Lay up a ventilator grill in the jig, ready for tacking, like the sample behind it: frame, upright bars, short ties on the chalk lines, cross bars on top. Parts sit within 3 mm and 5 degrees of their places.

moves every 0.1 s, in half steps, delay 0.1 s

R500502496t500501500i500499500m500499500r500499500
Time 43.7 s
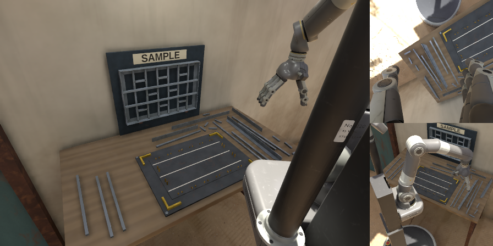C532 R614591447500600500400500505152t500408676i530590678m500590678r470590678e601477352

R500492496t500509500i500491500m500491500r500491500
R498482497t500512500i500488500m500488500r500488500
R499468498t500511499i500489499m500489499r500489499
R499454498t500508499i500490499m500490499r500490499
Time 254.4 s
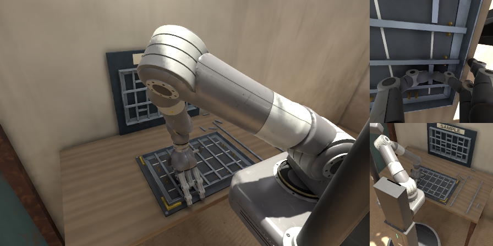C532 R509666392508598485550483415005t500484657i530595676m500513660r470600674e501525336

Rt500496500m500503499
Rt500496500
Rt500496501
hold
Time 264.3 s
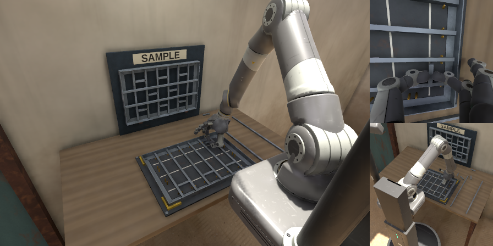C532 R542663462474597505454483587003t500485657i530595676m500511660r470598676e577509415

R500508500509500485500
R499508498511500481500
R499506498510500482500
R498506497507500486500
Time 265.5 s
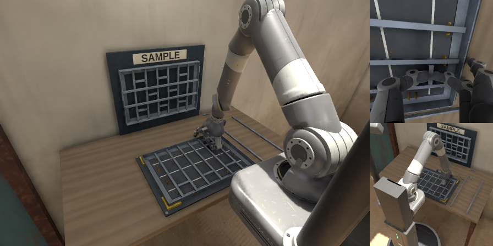C532 R542666462490599514451483585003t500485657i530595676m500511660r470598676e559509410

Rt500499500m500501500
Rt500498500m500502500
Rt500496500m500503500
Rt500496500m500502499
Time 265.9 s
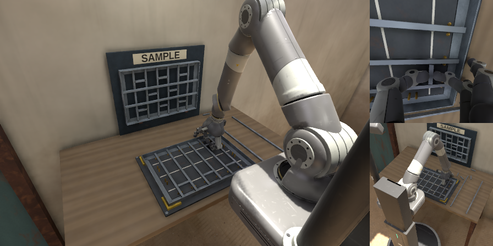C532 R542666461490599514451483585008t500483657i530595676m500514660r470598676e559509410

Rt500496500m500502499
hold
Rt500497500
Rt500498501
Rt500498501
hold
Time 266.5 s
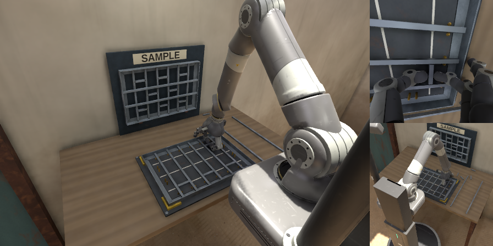C532 R542666461490599514451483585013t500479656i530595676m500516659r470598676e559509410

hold
R499482503500498500500t500496502i500515492m500504501r500513492
R498464508500492500500t500495502i500517491r500516490
R495456525500472500500t500499501i500520488r500516490
R493462545496450498500t500501500i500516489r500516489
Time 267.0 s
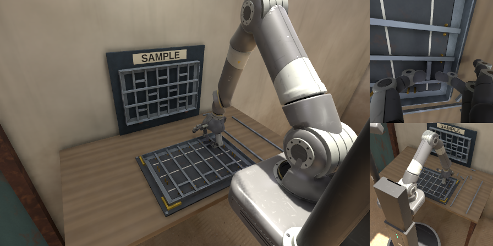C532 R542659464489598513442483580020t500476658i530610668m500519660r470611667e560505407

R495478555495442496500i500513490r500512491
R494492556498438497500t500502500i500509493r500509493e517526530
R490500554498438497500e514534534
R490500554498440497500i500502498e514536534
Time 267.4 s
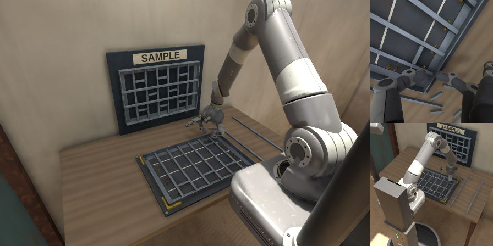C532 R540656476488599505412487545018t500478658i530624658m500519660r470623658e564510413

R491500556500440496500
R492500555500440496500r500501499
R491500553500440496500i500504497
R490500554502438496500
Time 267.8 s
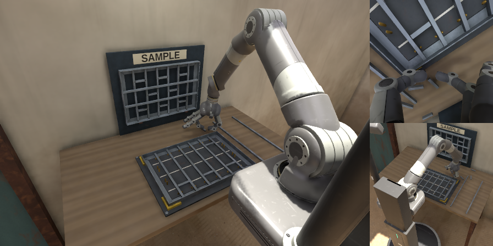C532 R538656488491600499400491499018t500478658i530621660m500519660r470624657e567520421

R490500554502438496500i500504497
R491502553502442496500i500501499
R493508548502448496500
R494514539503456498500
